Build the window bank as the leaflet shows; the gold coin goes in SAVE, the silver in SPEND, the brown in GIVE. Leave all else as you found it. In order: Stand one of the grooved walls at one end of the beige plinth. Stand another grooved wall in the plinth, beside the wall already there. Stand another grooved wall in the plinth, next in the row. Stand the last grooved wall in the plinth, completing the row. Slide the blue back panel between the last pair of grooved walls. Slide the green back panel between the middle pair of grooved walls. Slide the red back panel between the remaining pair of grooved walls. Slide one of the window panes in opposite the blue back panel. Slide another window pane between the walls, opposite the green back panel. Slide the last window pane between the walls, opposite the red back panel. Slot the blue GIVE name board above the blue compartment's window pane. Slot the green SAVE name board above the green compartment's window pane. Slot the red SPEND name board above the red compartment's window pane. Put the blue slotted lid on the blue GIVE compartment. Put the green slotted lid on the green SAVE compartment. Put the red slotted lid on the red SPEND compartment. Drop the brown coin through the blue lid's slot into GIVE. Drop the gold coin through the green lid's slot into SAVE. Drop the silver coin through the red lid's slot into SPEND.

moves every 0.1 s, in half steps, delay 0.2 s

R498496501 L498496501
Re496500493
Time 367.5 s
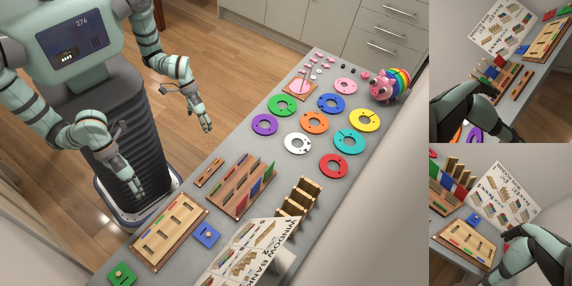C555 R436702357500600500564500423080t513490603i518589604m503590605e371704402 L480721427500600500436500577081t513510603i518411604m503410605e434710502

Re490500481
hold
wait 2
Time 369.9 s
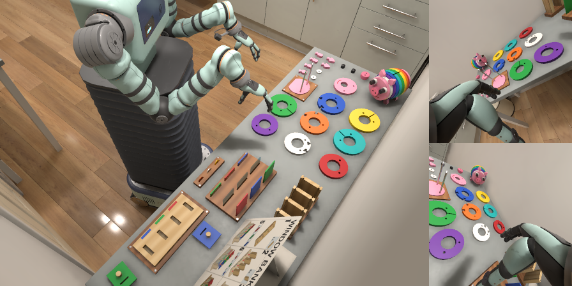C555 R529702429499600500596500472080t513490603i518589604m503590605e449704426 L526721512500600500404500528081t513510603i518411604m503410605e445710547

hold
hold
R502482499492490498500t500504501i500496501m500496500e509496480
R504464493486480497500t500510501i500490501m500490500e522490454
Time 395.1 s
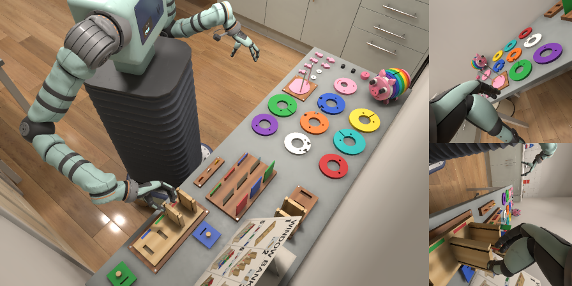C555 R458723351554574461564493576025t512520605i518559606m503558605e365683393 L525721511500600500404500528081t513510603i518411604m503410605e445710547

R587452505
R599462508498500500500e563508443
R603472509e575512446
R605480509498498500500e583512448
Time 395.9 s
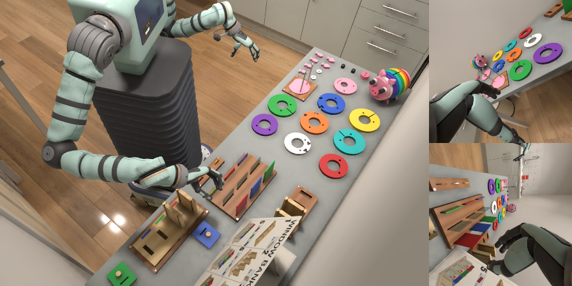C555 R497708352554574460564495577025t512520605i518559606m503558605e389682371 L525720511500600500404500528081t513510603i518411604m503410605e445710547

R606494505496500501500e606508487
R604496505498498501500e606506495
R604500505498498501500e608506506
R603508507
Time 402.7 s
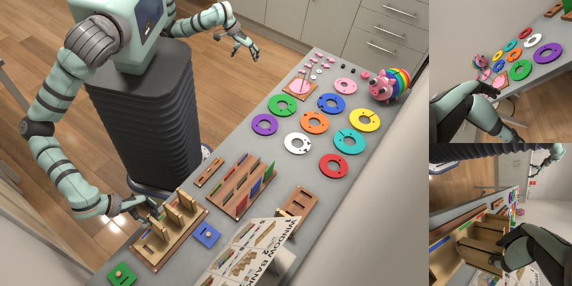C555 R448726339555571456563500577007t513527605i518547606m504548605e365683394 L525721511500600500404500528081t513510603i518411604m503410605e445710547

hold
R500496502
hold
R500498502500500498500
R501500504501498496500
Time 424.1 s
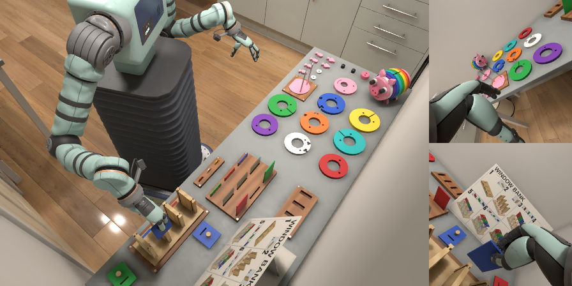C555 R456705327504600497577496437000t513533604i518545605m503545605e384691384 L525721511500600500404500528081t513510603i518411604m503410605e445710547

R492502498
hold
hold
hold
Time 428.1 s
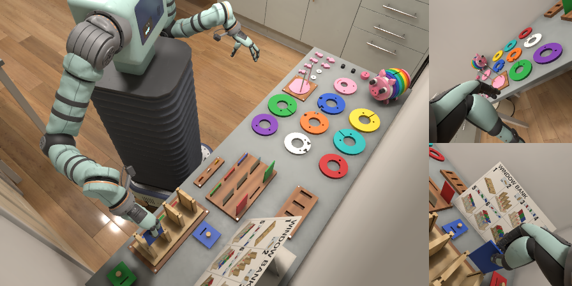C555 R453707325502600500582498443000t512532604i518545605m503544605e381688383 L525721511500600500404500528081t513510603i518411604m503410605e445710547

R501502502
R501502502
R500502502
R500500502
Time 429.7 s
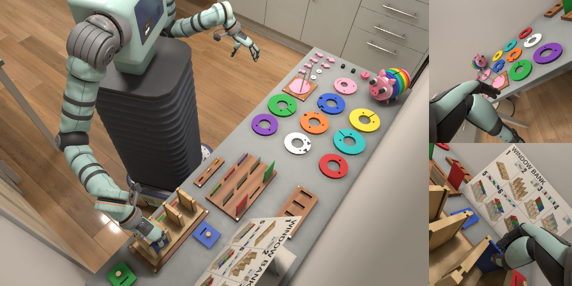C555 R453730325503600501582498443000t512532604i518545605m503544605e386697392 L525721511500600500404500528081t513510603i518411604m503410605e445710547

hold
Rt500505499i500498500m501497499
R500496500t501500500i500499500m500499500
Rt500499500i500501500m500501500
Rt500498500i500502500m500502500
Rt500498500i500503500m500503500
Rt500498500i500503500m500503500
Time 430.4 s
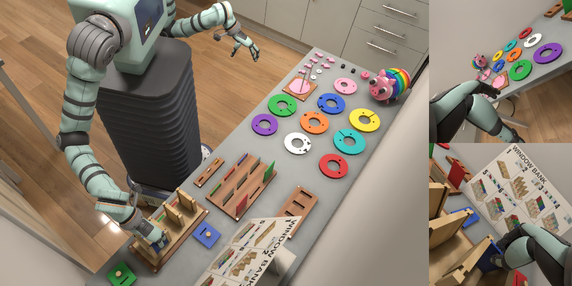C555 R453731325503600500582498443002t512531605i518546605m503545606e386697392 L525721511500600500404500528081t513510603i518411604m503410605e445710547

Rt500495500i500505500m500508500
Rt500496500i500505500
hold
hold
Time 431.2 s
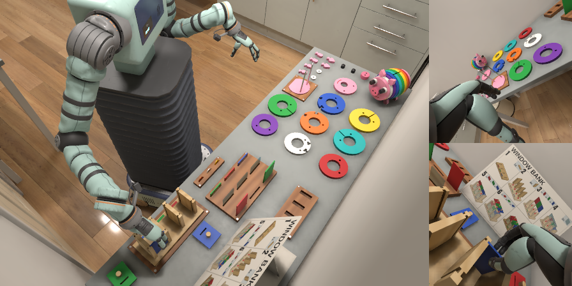C555 R453728325503600500582498443015t512526605i518553605m503554606e386697392 L525721511500600500404500528081t513510603i518411604m503410605e445710547

R532442522500502500500
R554450538
R572464551500502502500
R582474559
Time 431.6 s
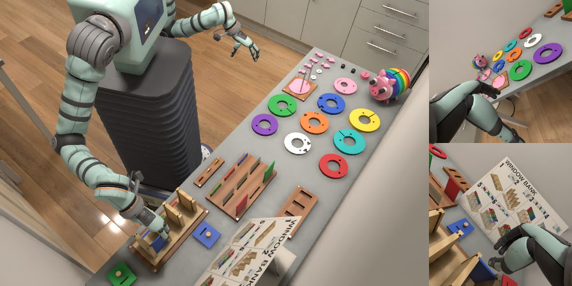C555 R458716329503600500582498442015t512526605i518553605m503554606e385694388 L525721511500600500404500528081t513510603i518411604m503410605e445710547

R584484562502504500500e557520495
R584490562502506500500e565524502
R583492564500504502500e569522503
R581494563500502502500e570518507
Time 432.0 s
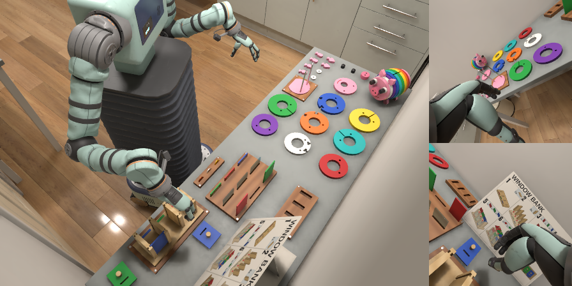C555 R476712341501600500580499440015t512526605i518553605m503554606e395697385 L525721511500600500404500528081t513510603i518411604m503410605e445710547

R582496561500502500500e574516510
R584496562
R584498562
R582500559500502500500
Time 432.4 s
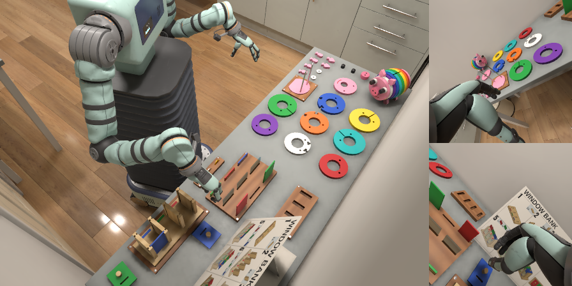C555 R494711355500600500579500438015t512526605i518553605m503554606e411701387 L525721511500600500404500528081t513510603i518411604m503410605e445710547

R582504559
R582506559
R582508559
R580512559
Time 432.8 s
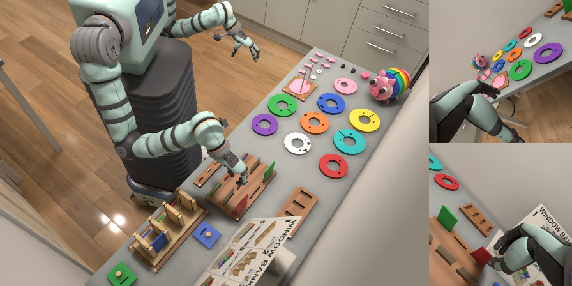C555 R513713368500600500578500437015t512526605i518553605m503554606e428703391 L525721511500600500404500528081t513510603i518411604m503410605e445710547

R579518556
R577524556500502498500
R564534549
R547544536
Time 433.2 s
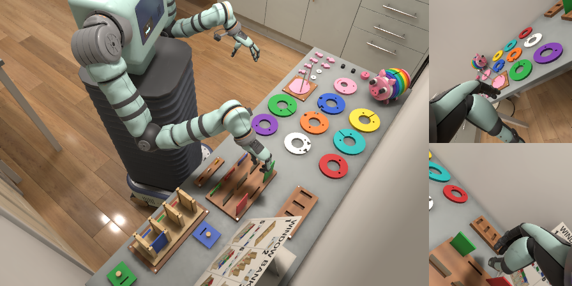C555 R532717381499600500578500437015t512526605i518553605m503554606e444702397 L525721511500600500404500528081t513510603i518411604m503410605e445710547

R524554518e507496498
R507558506e494500490
R498546500
R496530499
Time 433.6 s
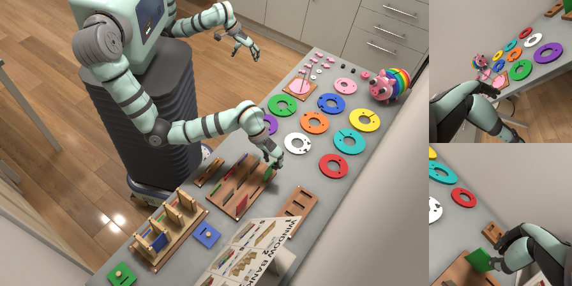C555 R541728387500600500577500437015t512526605i518553605m503554606e450700400 L525721511500600500404500528081t513510603i518411604m503410605e445710547

R496514499
R498502500
hold
hold
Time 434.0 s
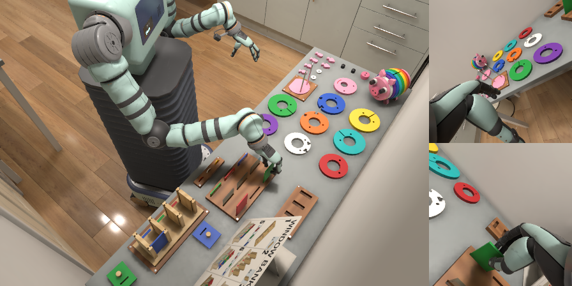C555 R541734387500600500577500437015t512526605i518553605m503554606e449700399 L525721511500600500404500528081t513510603i518411604m503410605e445710547

hold
hold
R496498499
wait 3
R498498500t500506500i500496500m501494499
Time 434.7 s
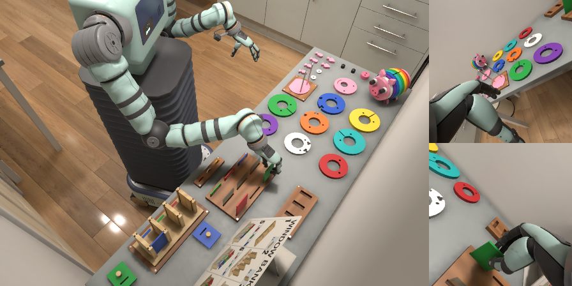C555 R541734387500600500577500437015t512526605i518553605m503554606e449700399 L525721511500600500404500528081t513510603i518411604m503410605e445710547

R496500499
Ri500496500m500494500
Rt500505500i500496500m500495500
Rt500505500i500496500m500495500
Rt500505500i500495500m500494500
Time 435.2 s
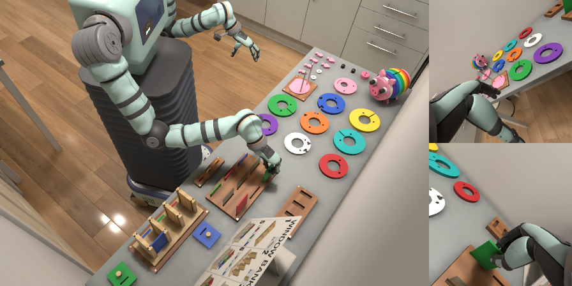C555 R540734387500600500577500437005t512531605i518549605m503548605e448700399 L525721511500600500404500528081t513510603i518411604m503410605e445710547

Rt500500499i500495500m500500499
Rt501504499i500499500m500498499
Rt501509497i499498498m500497498
Rt501514495i499496497m500496498
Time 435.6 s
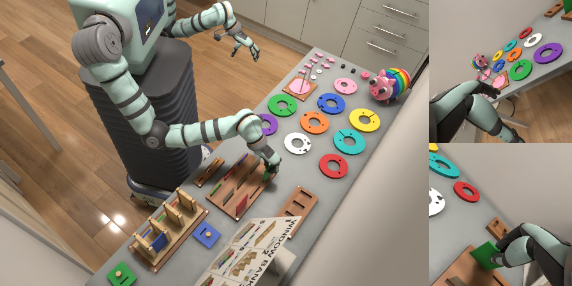C555 R540734387500600500577500437001t512531605i518545606m503546606e448700399 L525721511500600500404500528081t513510603i518411604m503410605e445710547

Rt501512496i499495497
R500494500i500494498
R500478500m501495498
R496458499
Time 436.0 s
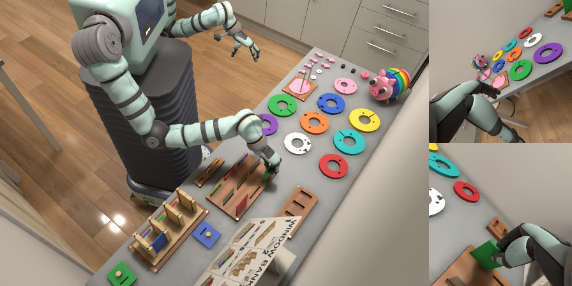C555 R541734387500600500577500437000t512534605i517546605m503546606e448700399 L525721511500600500404500528081t513510603i518411604m503410605e445710547

R483442492
R469436484
R446442468
R427450453498500500500e452510478
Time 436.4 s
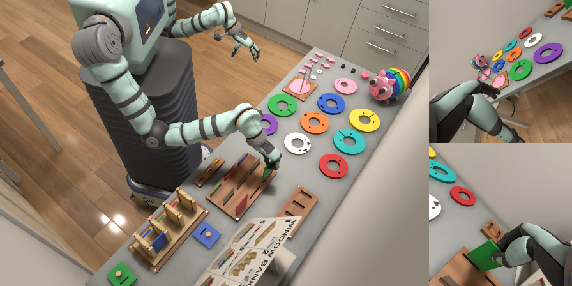C555 R538725385500600500578500437000t513534605i518546605m504546606e448700399 L525721511500600500404500528081t513510603i518411604m503410605e445710547

R419458445497500497500e439510471
R415468444497502497500e431508473
R411474445495502497500
R410476447495500495500
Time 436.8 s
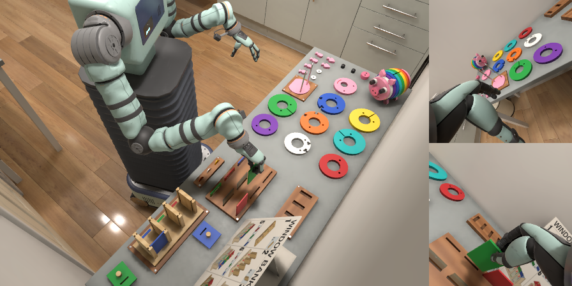C555 R523715375503600499577497437000t513534605i518546605m504546606e438703395 L525721511500600500404500528081t513510603i518411604m503410605e445710547

R410478447
R410480447500502502500
R412482447
R412484446501500502500
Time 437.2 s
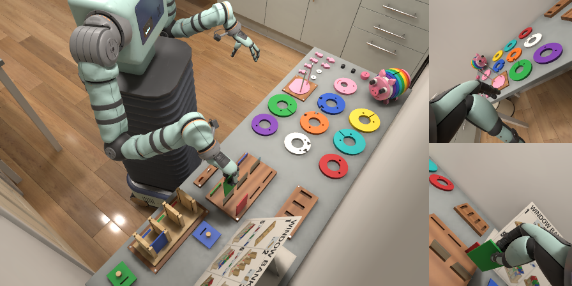C555 R503710363505600496577493437000t513534605i518546605m504546606e421703390 L525721511500600500404500528081t513510603i518411604m503410605e445710547

R411486445501500502500
R411486445501500502500
R412488447
R417488451
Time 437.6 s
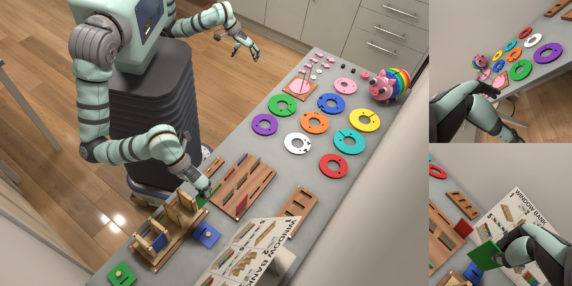C555 R483707350504600497577495436000t513534605i518546605m504546606e404700386 L525721511500600500404500528081t513510603i518411604m503410605e445710547

R429490456
R443496465
R464500479
R482502489
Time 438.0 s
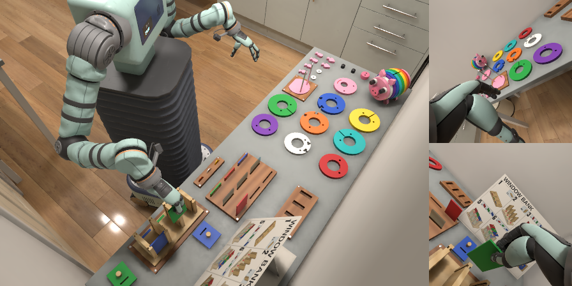C555 R466705339504600498577496437000t513534605i518546605m504546606e389694385 L525721511500600500404500528081t513510603i518411604m503410605e445710547

R493502496
hold
hold
hold
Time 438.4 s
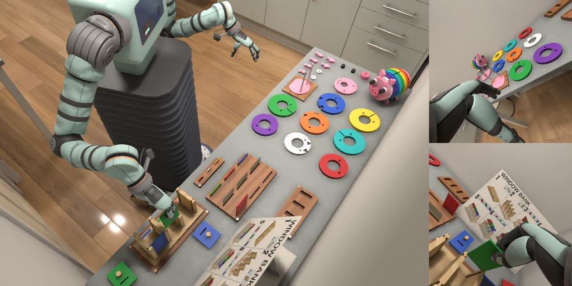C555 R462706337504600498577496436000t513534605i518546605m504546606e385693386 L525721511500600500404500528081t513510603i518411604m503410605e445710547

hold
hold
R501496502
R503496503
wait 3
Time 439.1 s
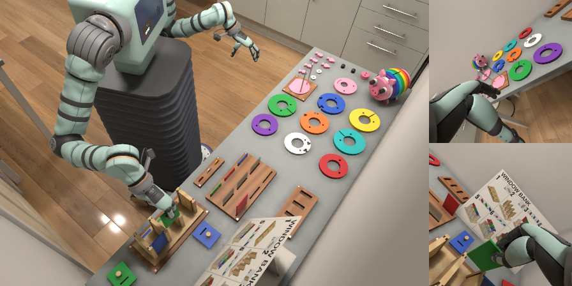C555 R463706337503600498577496436000t513534605i518546605m504546606e385693386 L525721511500600500404500528081t513510603i518411604m503410605e445710547

R498500501499498504500
R495502503499494506500
R497502503e501502502
R500502502500498502500
R500502502
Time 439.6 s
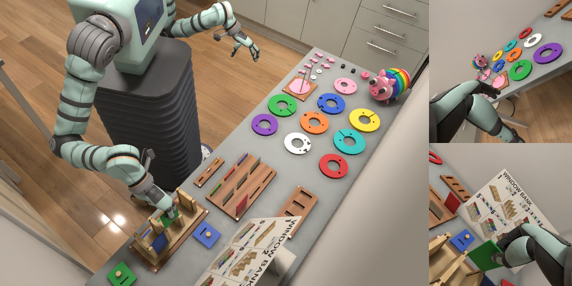C555 R462707337501600497578497438000t513534605i518546605m504546606e385693386 L525721511500600500404500528081t513510603i518411604m503410605e445710547

R500502502
R501504502
R501504502
hold
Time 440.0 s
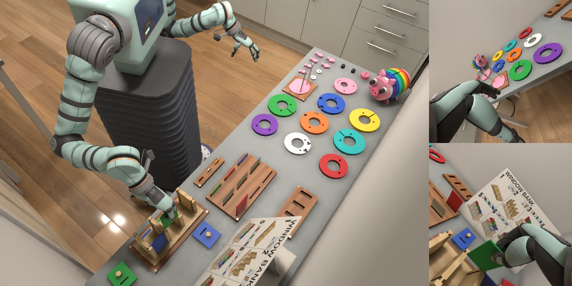C555 R462708337500600497579498439000t513534605i518546605m504546606e385693386 L525721511500600500404500528081t513510603i518411604m503410605e445710547

hold
hold
R500516502
R500538502
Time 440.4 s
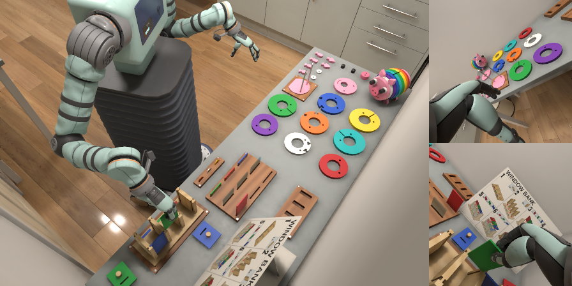C555 R462709337500600497579498439000t513534605i518546605m504546606e385694387 L525721511500600500404500528081t513510603i518411604m503410605e445710547

R500554502
R500560500
R501560502
R501552502
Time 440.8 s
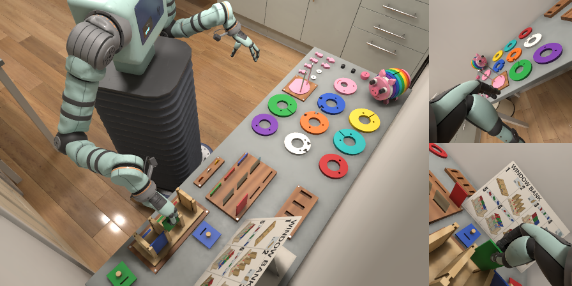C555 R462719337500600497579498439000t513534605i518546605m504546606e386696391 L525721511500600500404500528081t513510603i518411604m503410605e445710547

R500538502e507514520
R500522502
R500508502
hold
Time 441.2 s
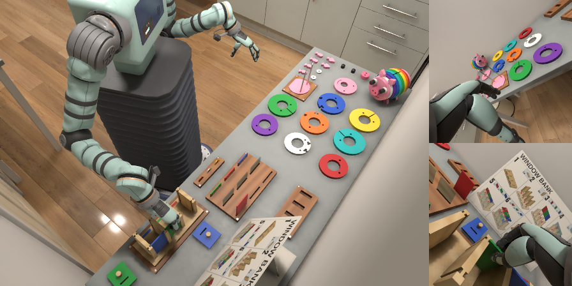C555 R462730337500600497579498439000t513534605i518546605m504546606e387699396 L525721511500600500404500528081t513510603i518411604m503410605e445710547

hold
Rt500505499i500497499m500498499
R502496500t500499500i500499500m500499500
Ri500501500m500501500
Rt500499500i500502500m500502500
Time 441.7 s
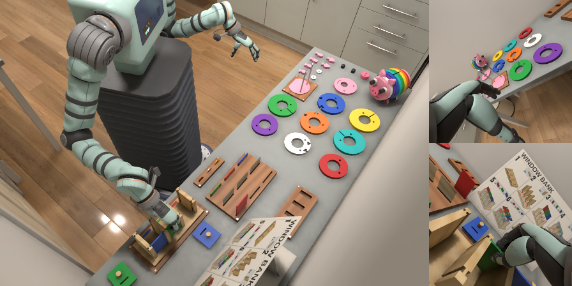C555 R462731337500600497579498439000t512533605i518546605m504546606e387700397 L525721511500600500404500528081t513510603i518411604m503410605e445710547

R500496502t500499500i500503500m500503500
Rt500498500i500503500m500503500
Rt500493500i500506500m500506500
Ri500504500
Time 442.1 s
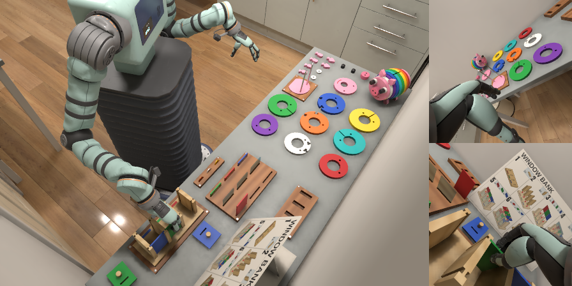C555 R462731337500600497579498439004t512531605i518549605m504548606e387700397 L525721511500600500404500528081t513510603i518411604m503410605e445711547

hold
hold
R500480502
R500460502
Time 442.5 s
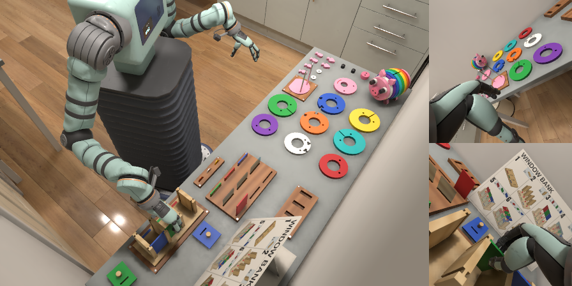C555 R462731337500600497579498439015t512525605i518553605m504554606e387700397 L525721511500600500404500528081t513510603i518411604m503410605e445711547

R501446502m500500499
R509438504
R532438512
R555444520500502500500
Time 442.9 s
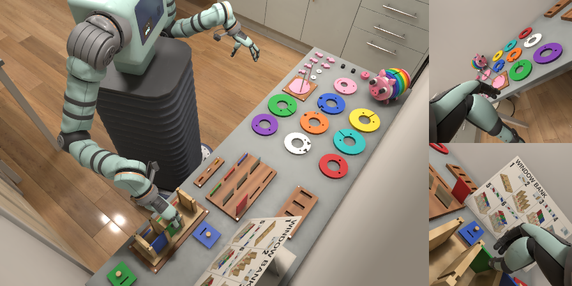C555 R463722337500600497579498439016t512525605i518553605m504554605e386698394 L525721511500600500404500528081t513510603i518411604m503410605e445711547

R576458525502502500500e567508469
R590476528
R593492531502502500500
R593502533502502500500
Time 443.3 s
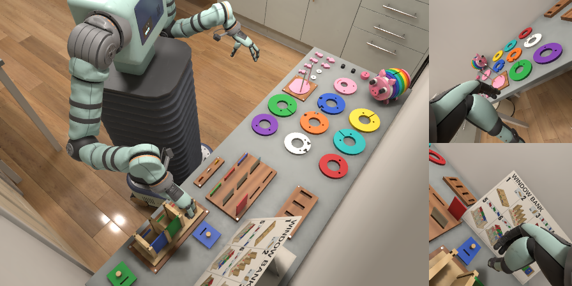C555 R476712342500600498578498438016t512525605i518553605m504554605e395698387 L525721511500600500404500528081t513510603i518411604m503410605e445710547

R592508535
R590510537502500499500
R587516538
R584524537
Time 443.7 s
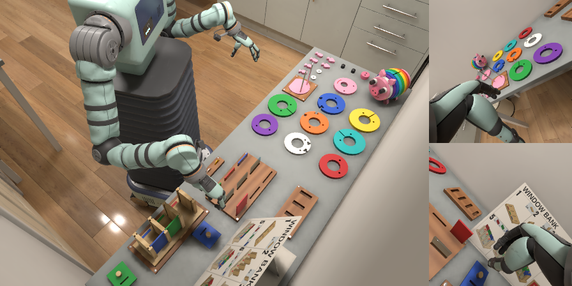C555 R497713349499600499578500437016t512525605i518553605m504554605e414700385 L525721511500600500404500528081t513510603i518411604m503410605e445710547

R567538531
R548550522
R526558513
R507560506
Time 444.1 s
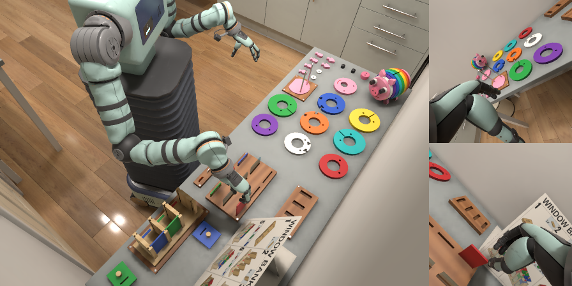C555 R514721356499600500578500437016t512525605i518553605m504554605e428701387 L525721511500600500404500528081t513510603i518411604m503410605e445710547

R498546501
R496528501
R496512501
R498502501
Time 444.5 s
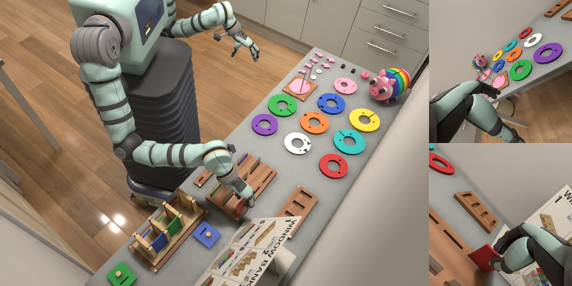C555 R516733357500600500578500437016t512525605i518553605m504554605e428702389 L525721511500600500404500528081t513510603i518411604m503410605e445710547

hold
hold
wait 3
R496496501
hold
